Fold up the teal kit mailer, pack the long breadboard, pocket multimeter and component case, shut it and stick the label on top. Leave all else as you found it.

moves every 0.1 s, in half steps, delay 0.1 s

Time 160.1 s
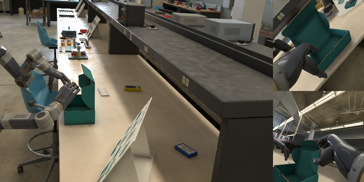C519 R427633607516525595538409518052t515513624i521580625m504580625r488581621l473582609e341667572 L400654669517598498402517511093t515508624i521399626m504400625r488399621l472401605e331658722

Lt500504499i495496498m501551462r502558467l506550493
Lm502537457r502549450l507558467
Lr502525457l504538452
Lm501504488l501511465
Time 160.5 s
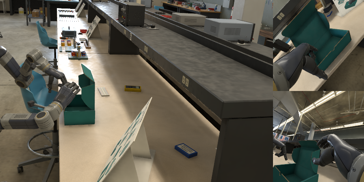C519 R427633607516525595538409518052t515513624i521580625m504580625r488581621l473582609e341667572 L400654669517598498402517511070t515512623i516398625m505455585r489459582l478459587e331658722

Lm500501494l500499484
Lm500500495r501500498l501500497
L496498517502498501500r501500498l501500498
L494494540499494504500r500500498l501500498
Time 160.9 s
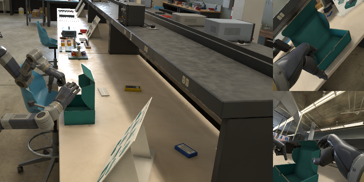C519 R427633607516525595538409518052t515513624i521580625m504580625r488581621l473582609e341667572 L400654669517599498402517510070t515512623i516398625m506457575r490461570l479462562e331658722

L493488566500488507500r500500498e490496525
L493486588500486510500r500500498e490492532
L494484598499484512500l500499499e490492532
L492484599499484512500e491490530
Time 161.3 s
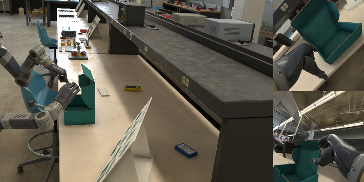C519 R427633607516525595538409518052t515513624i521580625m504580625r488581621l473582609e341667572 L398652685511599499401511502070t515512623i516398625m506456574r490461568l479462560e329658727

L492484599502484511500r500499499e493488532
L492486599502484511500e495486533
L493486588500486510500
L494488569499488509500
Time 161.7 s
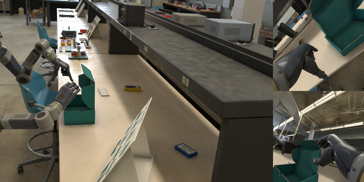C519 R427633607516525595538409518052t515513624i521580625m504580625r488581621l473582609e341667572 L397648707503600500401503490070t515512623i516398625m506456574r490460567l479461559e326655734

L497492544
L498498518501498503500
hold
hold
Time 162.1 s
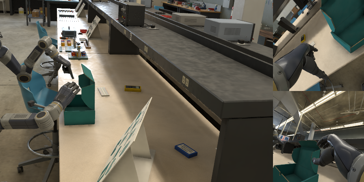C519 R427633608516525595538409518052t515513624i521580625m504580625r488581621l473582609e341667572 L396647714499600500401499486070t515512623i516398625m506456574r490460567l479461559e326654737

L497498501
hold
B501500499
B506501492
B513502484
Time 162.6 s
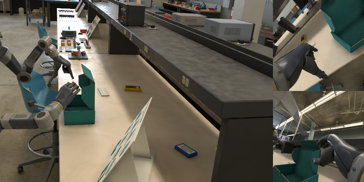C519 R427633607516525595538409518052t515513624i521580625m504580625r488581621l473582609e341667572 L396647714499600500401499486070t515512623i516398625m506456574r490460567l479461559e326654737

B514502484
B508501492
hold
hold
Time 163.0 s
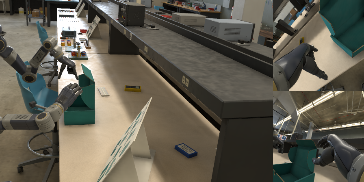C519 R431633605519526595539409517052t515513624i521580625m504580625r488581621l473582609e343667572 L405648713498600500401498489070t515512623i516398625m506456574r490460567l479461559e334654738

hold
hold
hold
hold
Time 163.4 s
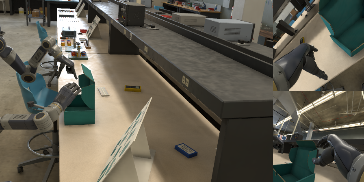C519 R429632604520525595538409516052t515513624i521580625m504580625r488581621l473582609e343667572 L402647712499600500401499489070t515512623i516398625m506456574r490460567l479461559e334654738

hold
hold
hold
L522512525495498497500t500496501i499504500
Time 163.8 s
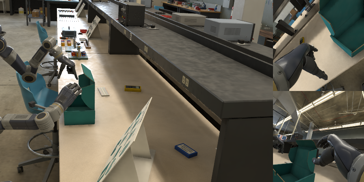C519 R430633604519525595538409517052t515513624i521580625m504580625r488581621l473582609e343667572 L403647712499600500401499489070t515512623i516398625m506456574r490460567l479461559e334654738

L549526548491498492500t500490501i499504500
L562534565488496489500t500492501
L566538570487496487500t500495500
L569540572486496485500
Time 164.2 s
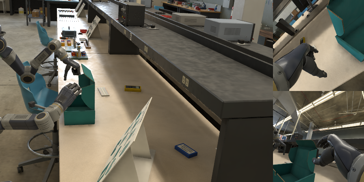C519 R430633604519525595538409516052t515513624i521580625m504580625r488581621l473582609e343667572 L412652721503600494401503488058t515504624i515406627m506457574r490460567l479461559e331655738

L569540572486494485500t500499500
L571538570491494489500t500494501i500497499r500500499
L573536567498492496500t501481501i501510501m500500497r500500497l500500498
L578536563507490505500t500501500i500496498m501500500r500500499l500501500e545456519
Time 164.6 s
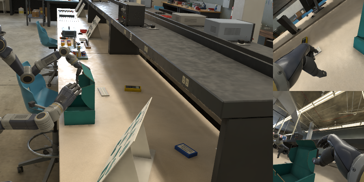C519 R429633604519525595538409517052t515513624i521580625m504580625r488581621l473582609e343667572 L428661736512598485402510484055t515501624i515407627m506457574r490460567l479461559e331655738

L579538562512490511500m500500501l500500501
L577536560514488512500
L572532554515488513500
L555524540515490510500i500495498
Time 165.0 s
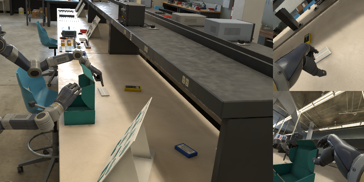C519 R430633605519525595538409517052t515513624i521580625m504580625r488581621l473582609e343667572 L445670750505600492403503477054t515501625i515408627m506457574r490460566l479461560e343644741

L536514525510494507500i500494498
L515506513t500484501i500507501m500500498r500500499l500500498
L502500504503498499500t501467499i501525501m500500497r500500497
Lt503455494i503539497m500500497l501500497
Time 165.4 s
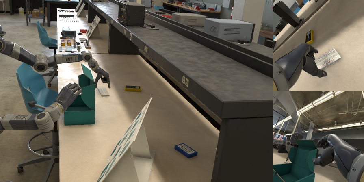C519 R430633604519525595538409516052t515513624i521580625m504580625r488581621l473582609e343667572 L454674757499600499404499472052t515500625i515408627m506456574r490460565l479461560e352634739

L498498499t500514499i500483497m500500501r500500502l500500501
Lt499504501i498497497r500500502
Lt499514501i498489497
Lt500506499i500498497m500500501r500500501
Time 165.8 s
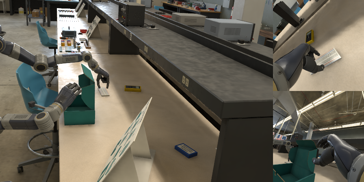C519 R429633604519525595538409516052t515513624i521580625m504580625r488581621l473582609e343667572 L454674757499600500404499472033t515485626i515418628m506457573r491460565l479461559e352634739

Lt500517499i500483499
Lt500519500i500481500
hold
hold
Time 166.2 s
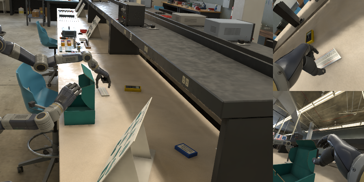C519 R430633604519525595538409516052t515513624i521580625m504580625r488581621l473582609e343667572 L454674757499600500404499472048t515496625i515409626m506457574r491460566l479461559e352634739

L497512501t500496500i500505500
L498526503t500490500i500511500
L498538503t500490500i500511500
L498538503t500491500i500511500
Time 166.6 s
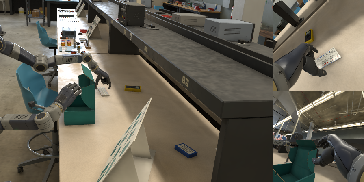C519 R430633604519525595538409516052t515513624i521580625m504580625r488581621l473582609e343667572 L454677757499600500404499472049t515497625i515410626m506457574r491460566l479461559e352634739

L499524502t500491500i500511500
L497508501501500498500t500491500i500499500
Lt500492500
Lt500495499i501509499m500500499r500500499l500500499
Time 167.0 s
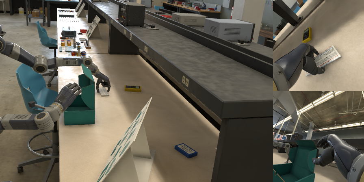C519 R430633604519525595538409516052t515513624i521580625m504580625r488581621l473582609e343667572 L454682758500600500404500472034t515487625i515420626m506457574r491460566l479461559e352636738

Lt501486498i502521497m500500497r500500497l500500497
Lt502478495i503529494l501500497
L497504501t502476495i503525495m500500497r500500497
Lt502472494i503526494m500500497r500500497l501499498
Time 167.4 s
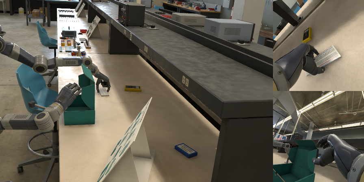C519 R430633604519525595538409516052t515513624i521580625m504580625r488581621l473582609e343667572 L454682758500600500404500472032t515486625i515422625m506456572r491460564l479461557e352636738

Lm500500497l500500498
Lt501473494i502527494m500500497r500500497l500500498
Lt501475495m500500497r499500497l500500498
L496502499
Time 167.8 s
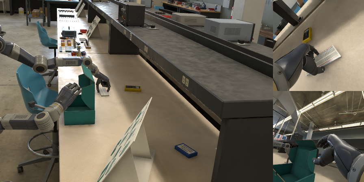C519 R429633604519525595538409516052t515513624i521580625m504580625r488581621l473582609e343667572 L454682758500600500404500472032t515485624i515422625m506456568r491460561l479460555e352636738

L496492502m500500497r500499498l500499498
L496478502
L497458501t503473494m500499497r500499498l500499498
L493446495
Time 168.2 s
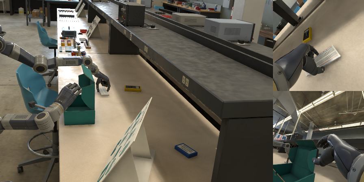C519 R430633605519525595538409517052t515513624i521580625m504580625r488581621l473582609e343667572 L454680758499600500404499472032t515486624i514422625m506456565r490460558l479459552e352635738

L479448485496504495500
L460458473491506492500t501474494r500498499l500499499
L440466456488510489500e444554515
L423466442486512485500e431564508
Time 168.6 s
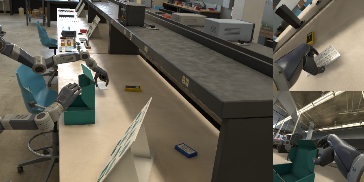C519 R430633604519525595538409516052t515513624i521580625m504580625r488581621l473582609e343667572 L450670755503600497404502474032t516485624i514422625m506455563r490459556l478459551e348639740

L414468434486512485500
L416470432486512488500
L422470434492510494500
L426466435499508502500
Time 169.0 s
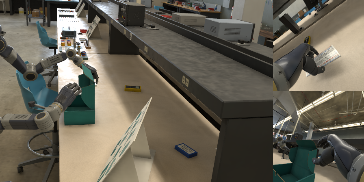C519 R429633604519525595538409517052t515513624i521580625m504580625r488581621l473582609e343667572 L434663741514598487402511481032t516485624i514422625m506455563r490458556l478458551e333653740

L429464434506506509500
L432464434511506512500t500474495i504527494r499499500
L431462431514504515500e512492504
L429462430514504515500e518486505
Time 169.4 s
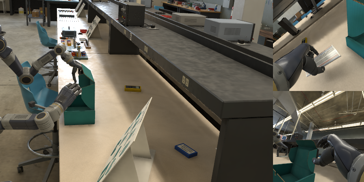C519 R430633604519525595538409517052t515513624i521580625m504580625r488581621l473582609e343667572 L418655727510599491401508486032t516485624i514422625m506455563r490457556l478458551e329657737

L435466439511504512500e523484501
L446472448509504511500
L467484470
hold
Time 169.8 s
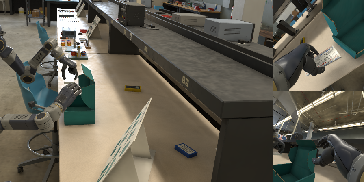C519 R429633604519525595538409516052t515513624i521580625m504580625r488581621l473582609e343667572 L404648714501600500401501489032t514486624i515422625m506455563r490457556l478458551e333655737

L498498499
hold
B499499499
B492495492
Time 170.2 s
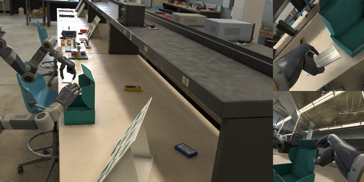C519 R430633604519525595538409517052t515513624i521580625m504580625r488581621l473582609e343667572 L403648712500600500401500489032t514486624i515422625m506455563r490457556l478458551e334654737

L496498499 B480487479
B468479467
Lt502473494 B463476461
B465478464
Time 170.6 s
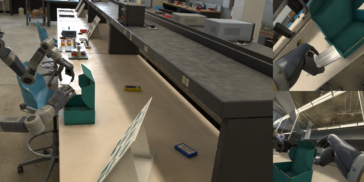C519 R422633591525526593539409515052t515513624i521580625m504580625r488581621l473582609e332667562 L402648700499600499400499495032t514486624i515422625m506455563r490457556l478458551e333654728

B475484474
B489493489
hold
hold
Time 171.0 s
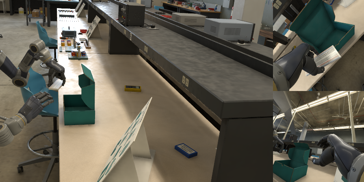C519 R406632568532525591540409510052t515513624i521580625m504580625r488581621l473582609e317667549 L395647679500600501400500503032t514486624i515422625m506455563r490457556l478458551e330654714

hold
Lt503474495
hold
hold
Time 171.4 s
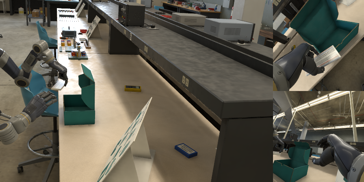C519 R409633571532526591540409511052t515513624i521580625m504580625r488581621l473582609e318667550 L397648681499600500400499503032t514486624i515422625m506455563r490457556l478458551e331654715

hold
hold
hold
L512502479500494500500
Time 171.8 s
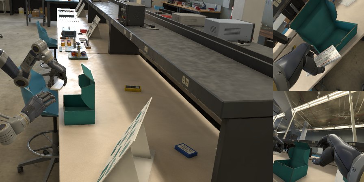C519 R408633570532525591540409511052t515513624i521580625m504580625r488581621l473582609e318667550 L397648681499600500400499503032t515486624i515422625m506455563r490457556l478458551e331654715

L528506456500488500500
L542512439500482500500t502473494
L551514433500478500500
L553514430501478498500
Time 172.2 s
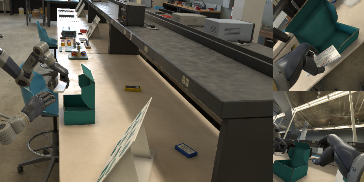C519 R408633570532525591540409511052t515513624i521580625m504580625r488581621l473582609e318667550 L402649673499600500400499495032t515486624i515422625m506455563r490457556l478458551e336652710

L550512430501480498500
L543510437498482499500
L533508452498484499500
L517504475
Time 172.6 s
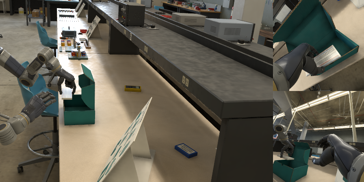C519 R408633570532525591540409511052t515513624i521580625m504580625r488581621l473582609e318667550 L414653658499600500402499479032t515486624i515422625m506455563r490457556l478458551e346647700

L505500493
hold
hold
L517510507
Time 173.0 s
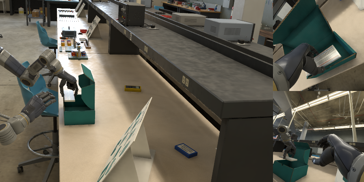C519 R408633570532525591540409511052t515513624i521580625m504580625r488581621l473582609e318667550 L417653654499600500403499476032t515486624i515422625m506455563r490457556l478458551e348645697

L536524511e503494507
L543542512e500498507
L540560513
L528576509
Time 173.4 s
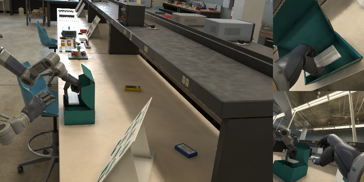C519 R408633570532525591540409511052t515513624i521580625m504580625r488581621l473582609e318667550 L423659656499600500403499476032t515486624i515422625m506455563r490457556l478458551e348645698

L513582506
L504572505
L501556503
L499538502
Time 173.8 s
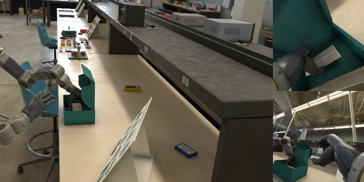C519 R408633570532525591540409511052t515513624i521580625m504580625r488581621l473582609e318667550 L428676657498600500403498476032t515486624i515422625m506455563r490457556l478458551e344650697

L499524502
L499508502
L496506502t502474495i503526494
hold
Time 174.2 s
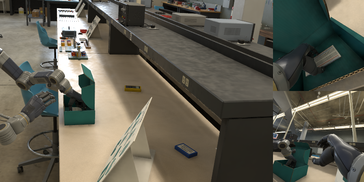C519 R408633570532525591540409511052t515513624i521580625m504580625r488581621l473582609e318667550 L428681657500600500403500476032t515486624i515422625m506455563r490457556l478458551e342652697

hold
Lt501486498i502513498
Lt500499500i501500500
Lt500501500i500498500
Lt500502500i500497500
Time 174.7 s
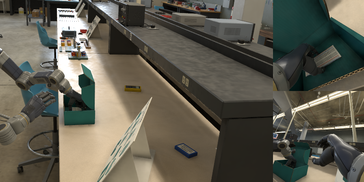C519 R408633570532525591540409511052t515513624i521580625m504580625r488581621l473582609e318667550 L428681657500600500403500476034t515488624i515422625m506455563r490457556l478458551e342652697

Lt500503500i500495500
Lt500507500i500491501m500501503r500501502l500501501
Li500488501m500500506r500500504l501503503
Li500487500m500500506r500501504l500501504
Lt499500500i500488499m500500506r501503504l501502504
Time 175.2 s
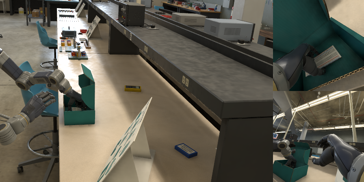C519 R408633570532525591540409511052t515513624i521580625m504580625r488581621l473582609e318667550 L428681657500600500403500476042t515494624i515418626m506456566r490458558l478459552e342652697

Lt500499500i500491499m500500505r500503504l501501506
Lt500498500m500501504r500501504
Li500501500m500500503r500500504
Lt500490500i500511501m500500501r500499502
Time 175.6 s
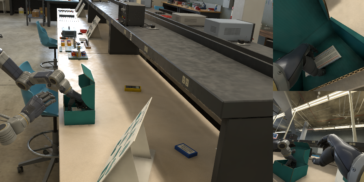C519 R408633570532525591540409511052t515513624i521580625m504580625r488581621l473582609e318667550 L428681657500600500403500476049t515496624i515407625m506456573r490460563l479461558e342652697

Lt501480499i501522500m500500497r500499498l500499498
Lt501472497i502530498r500500497l501500497
L496494502t501482498i502523498m500500497r500500497l501500497
L494472501t500489498i501516498m500500497r500500497l501499498
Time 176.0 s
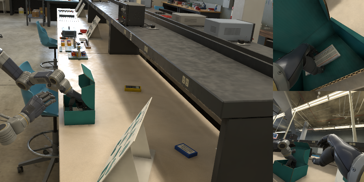C519 R408633570532525591540409511052t515513624i521580625m504580625r488581621l473582609e318667550 L429681657500600500403500476031t515483624i515417625m506456571r490459563l479461557e342652697

L494444501t500498500i500506500m500500497l500500498
L493422500t500502500i500499500m500500497r500500497l500500498e525470505
L484418499m500500499r500499499l500500499e527470506
L473418496m500500502r500500502l500500501e522474503
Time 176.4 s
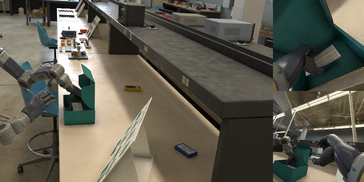C519 R408633570532525591540409511052t515513624i521580625m504580625r488581621l473582609e318667550 L428671657499600500403499476033t515485624i515419626m506456568r490459560l479460555e345648697

L461428493m500500504r500500504l500500503
L449442489t500505500i500498500m500500506
L454464490t500508500i500495500
L476484496m500500503r500500502l500500502
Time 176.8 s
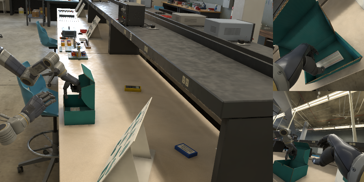C519 R408633570532525591540409511052t515513624i521580625m504580625r488581621l473582609e318667550 L420655655500600500403499476035t515487624i515418625m506457571r490459563l479461557e348645698

hold
Lr500500502l500500502
Lr500500502
hold
